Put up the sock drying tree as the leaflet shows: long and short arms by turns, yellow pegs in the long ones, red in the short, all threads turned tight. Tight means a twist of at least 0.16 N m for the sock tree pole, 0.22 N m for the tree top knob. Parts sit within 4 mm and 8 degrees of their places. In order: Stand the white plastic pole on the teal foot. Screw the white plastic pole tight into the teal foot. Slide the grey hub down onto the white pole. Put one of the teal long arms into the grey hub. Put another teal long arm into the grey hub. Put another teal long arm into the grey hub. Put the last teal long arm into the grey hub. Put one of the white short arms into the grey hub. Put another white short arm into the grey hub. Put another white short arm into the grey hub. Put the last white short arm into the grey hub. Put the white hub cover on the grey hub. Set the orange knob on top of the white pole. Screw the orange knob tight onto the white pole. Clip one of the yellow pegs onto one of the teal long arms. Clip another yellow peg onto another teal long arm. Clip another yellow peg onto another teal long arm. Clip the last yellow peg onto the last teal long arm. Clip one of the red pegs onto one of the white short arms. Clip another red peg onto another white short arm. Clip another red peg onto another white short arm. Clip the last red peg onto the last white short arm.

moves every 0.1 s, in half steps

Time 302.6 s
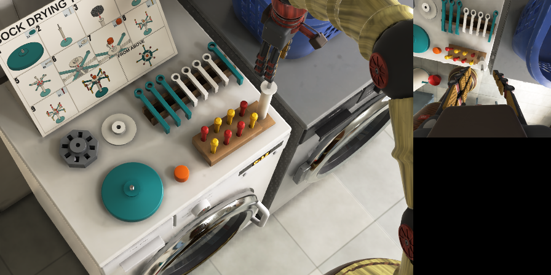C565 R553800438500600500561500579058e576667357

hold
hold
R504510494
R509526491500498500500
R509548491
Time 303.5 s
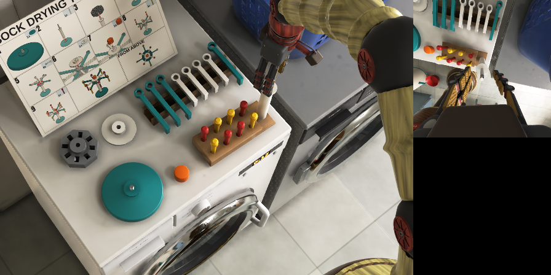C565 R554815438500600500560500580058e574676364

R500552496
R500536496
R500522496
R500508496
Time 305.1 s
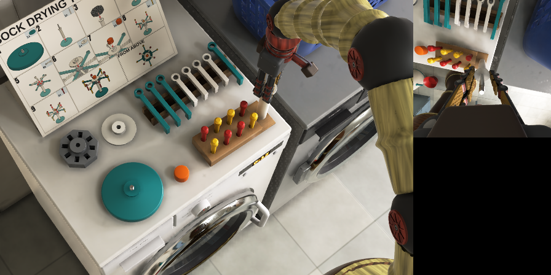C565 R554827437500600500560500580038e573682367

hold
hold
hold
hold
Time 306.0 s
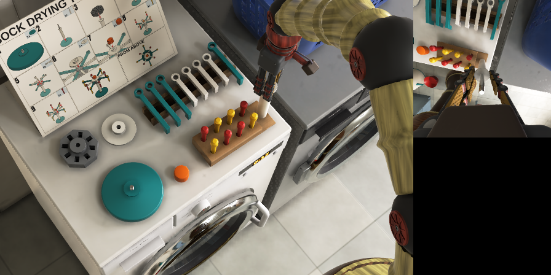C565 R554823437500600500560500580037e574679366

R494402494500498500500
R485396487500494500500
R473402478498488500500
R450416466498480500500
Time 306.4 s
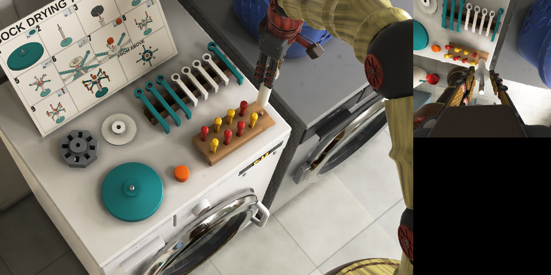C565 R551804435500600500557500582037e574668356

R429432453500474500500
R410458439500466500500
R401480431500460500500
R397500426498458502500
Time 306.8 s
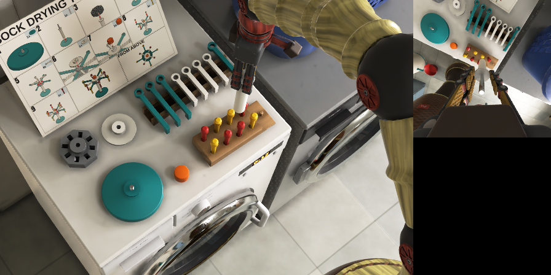C565 R536795426500600500539499592037e568662347

R397510426498458502500
R397514426498458502500
R397514426500458502500
R395514426500458502500
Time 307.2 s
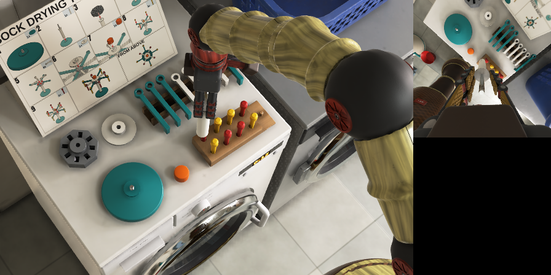C565 R514798411501600500510500599037e558662341

R397514426500458502500
R397514426500460502500
R397518428498460502500
R401528431498460502500
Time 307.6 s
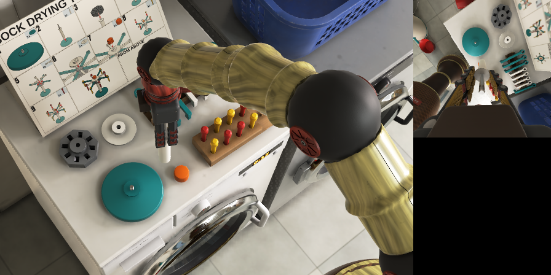C565 R490802394501600500477500597037e546665336

R406536437500462502500
R431544451500472502500
R456542469500482502500
R483534485500490502500
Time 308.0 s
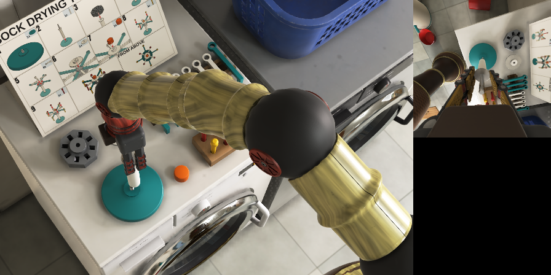C565 R475810384501600500458500591037e535672334

R498522496
R504508500
hold
R502496500
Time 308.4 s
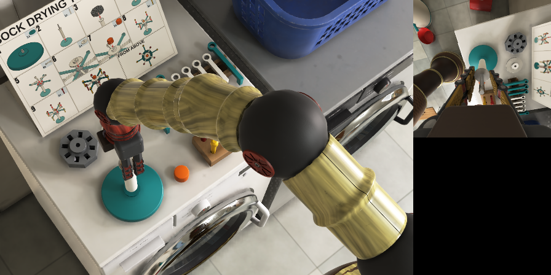C565 R473814383500600500455500589037e534674334

hold
hold
hold
R506496502
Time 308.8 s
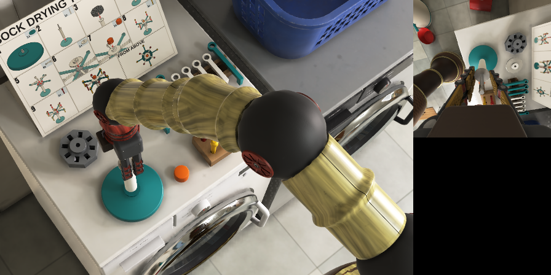C565 R473814383500600500455500589037e534674334

hold
R506496502
hold
hold
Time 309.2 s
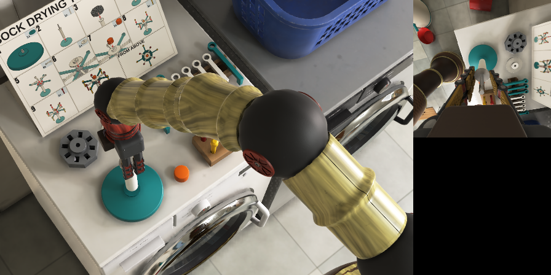C565 R474814383500600500455500589037e534674334

hold
R502498500
R502502500
R502506502
R502508502
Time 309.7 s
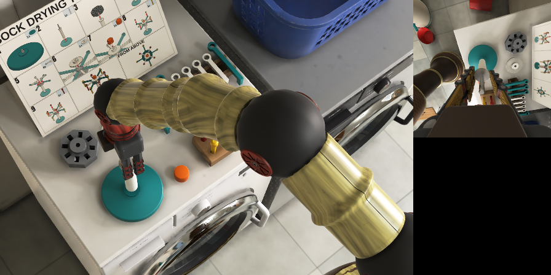C565 R473816383500600500455500589037e534675335

R502506502500500502500
R502504500
R502504500
R502504500
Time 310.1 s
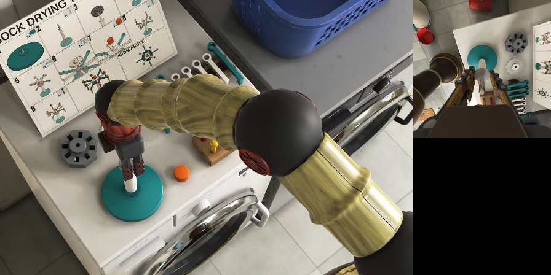C565 R473818383500600500455500589037e533676336

R502504500
R502504500
R502506500
R504506500
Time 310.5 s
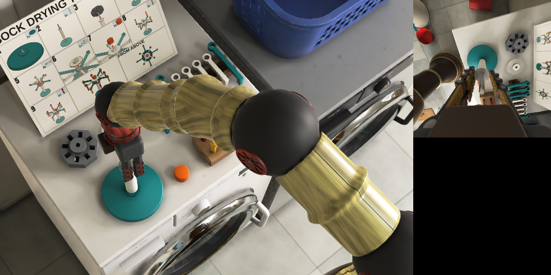C565 R473819384500600500455500589037e532677336

R504496500
R502496498
hold
hold
hold
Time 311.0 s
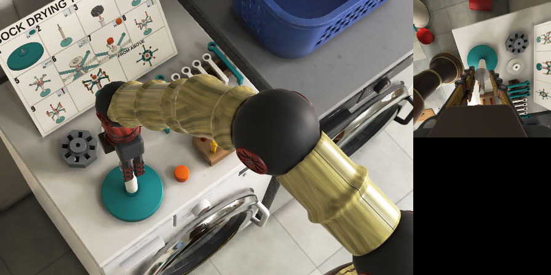C565 R473819384500600500455500589037e532677336

hold
R502496498500544500500
R502498498500590500500
R502498498500610500500
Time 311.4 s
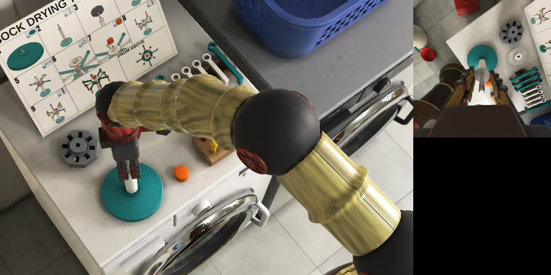C565 R473819384500600500495500600037e532677336

R502498500500612500500
R502498500500612500500
R502498500502612500500
R502498500502612500500
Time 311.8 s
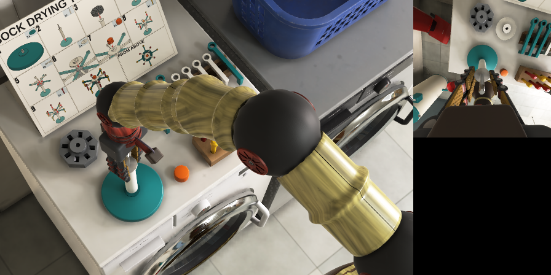C565 R473820384499600500561501580037e533677336

R502498500500612500500
R502498500500612498500
R502498500500612498500
R502498500500612498500
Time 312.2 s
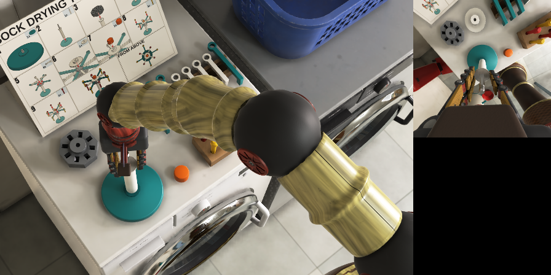C565 R473820383499600500600501501037e533677336

R502498500500612498500
R502498500500612498500
R502498500500612498500
R502498500500614498500
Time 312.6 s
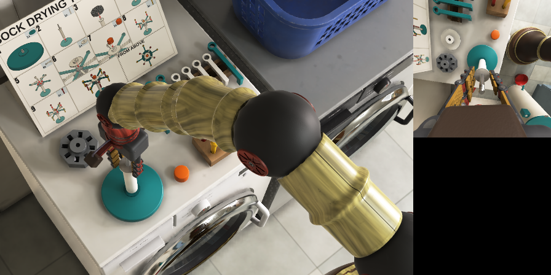C565 R473820383499600501569501428037e533677336

R504498500500614498500
R504498500498612498500
R504500500498612498500
R504500500498612498500
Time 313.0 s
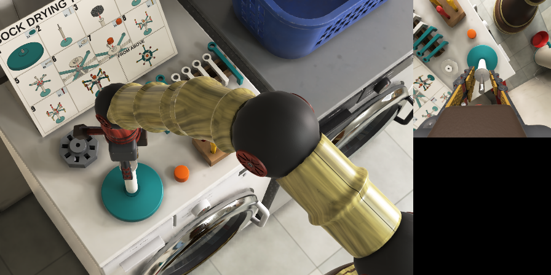C565 R473820384500600501505501400037e532677336

R504500500498604500500
R504500500498568500500
hold
hold
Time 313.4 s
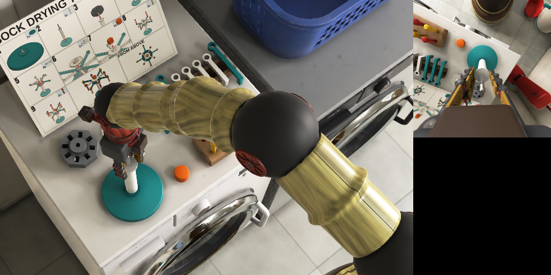C565 R473820384500600501457501410037e532677336

hold
R504496500500500500500
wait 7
R504496500500500500510
hold
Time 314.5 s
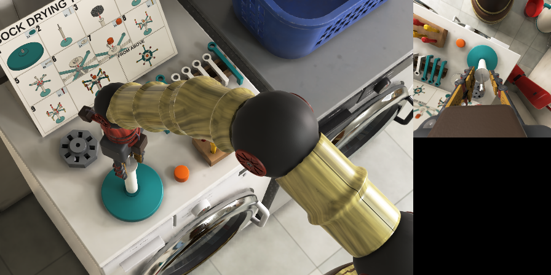C565 R473820384500600501456501410037e532677336

hold
hold
hold
hold
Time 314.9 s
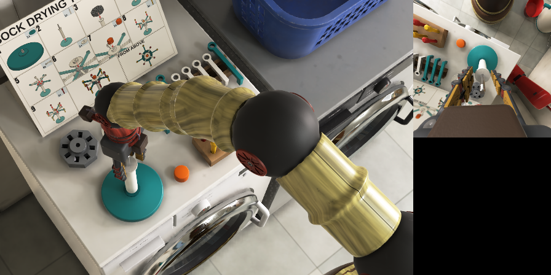C565 R473820384500600501456501410048e532677336

R502498498500490500500
R502498498498448500500
R502500500498406500500
R502498500500382500500
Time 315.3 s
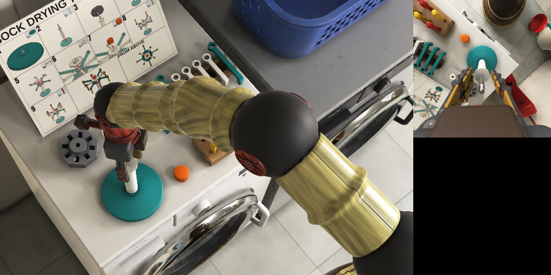C565 R473820384501600500490500401048e532678336

R504498500500378500500
R504496498498376500500
R504496500498376500500
R504496500498376502500
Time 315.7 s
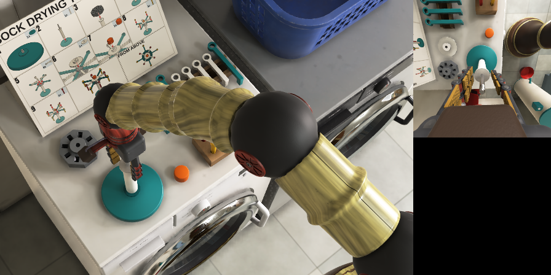C565 R473820383501600500571500429048e532678336

R504498500500376502500
R504498500500376502500
R502496500500376500500
R502494500500376500500
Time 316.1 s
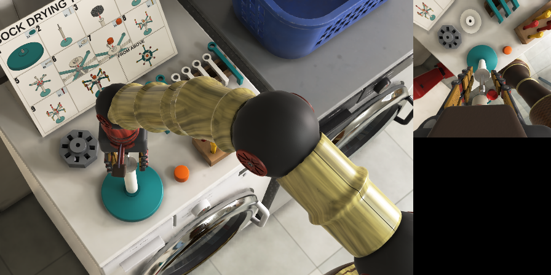C565 R473820384500600501599500511048e532677336

R502496500500376500500
R504496500498376500500
R502496500498376500500
R502496500500376500500
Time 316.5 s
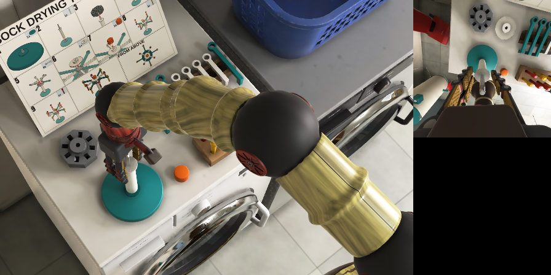C565 R473820384500600500562500578048e532677336

R504498500500376502500
R504496500500376502500
R504496500500376500500
R502496500500376500500
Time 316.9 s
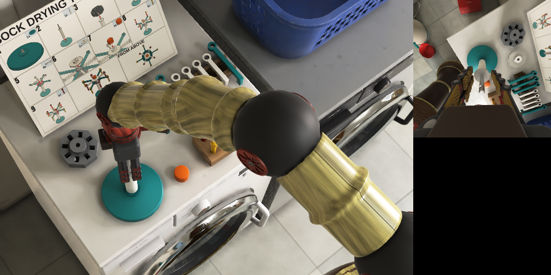C565 R473820384500600500467500594048e533677336

R502498498500376500500
R502496500500378500500
R502496500500378500500
R502496500498376502500
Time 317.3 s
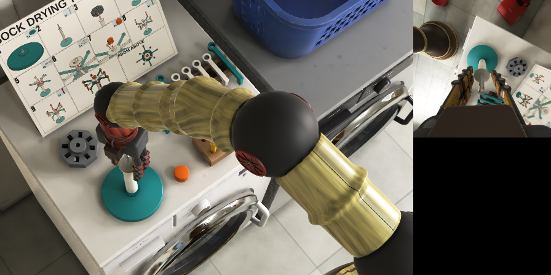C565 R473820384500600500406500534048e532678336

R504496498498376502500
R504496500500376500500
R504496500500384500485
R502496500500426500500
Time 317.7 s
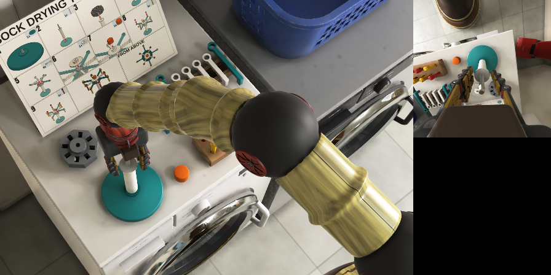C565 R473820383501600500414501449048e532678336

R502496500500472502500
hold
R504498500500500500500
hold
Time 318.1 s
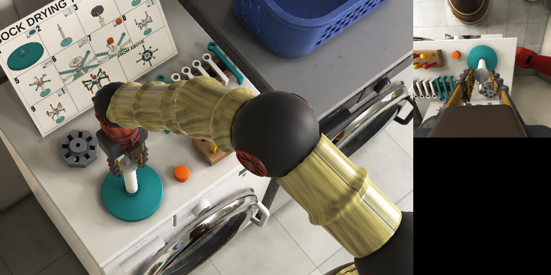C565 R473820384500600500421500438039e532678336

hold
hold
R502498498500508500492
R502498498500550500500
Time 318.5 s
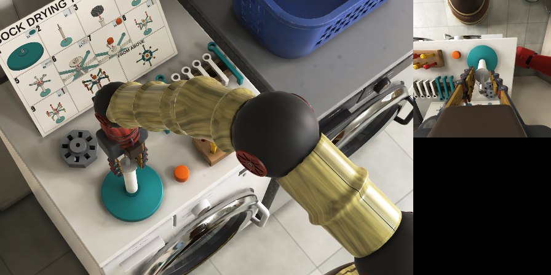C565 R473820384500600500421500439038e532678336

R502500500500596500500
R502500500500620500504
R502500498500624500500
R502500498500624500500
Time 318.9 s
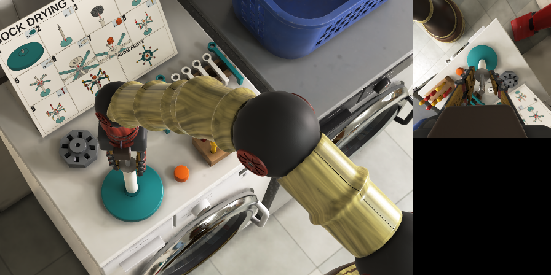C565 R473820384500600500401500512038e532678336

R502500498500624500500
R502500498500626500500
R502500498500626500500
R502500498500626498500
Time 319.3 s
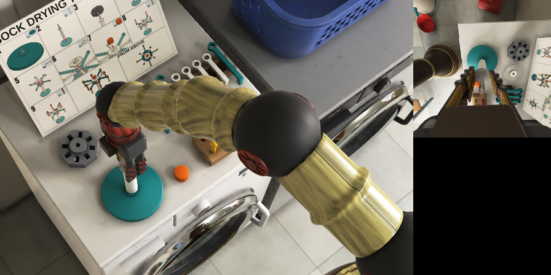C565 R473820384499600500447500585038e533678336

R502500500500624498500
R502500500500624500500
R502500500500626500500
R502500500500626500500
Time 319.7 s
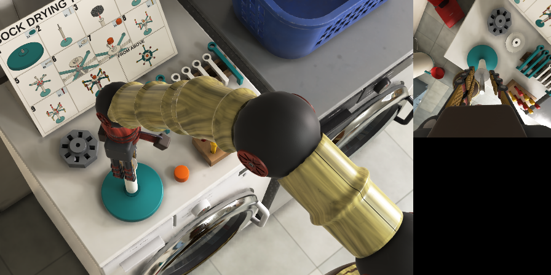C565 R473820384500600500533500594038e533678336

R502500500502626500500
R502500500502624500500
R502500500502624500500
R502500500500626498500
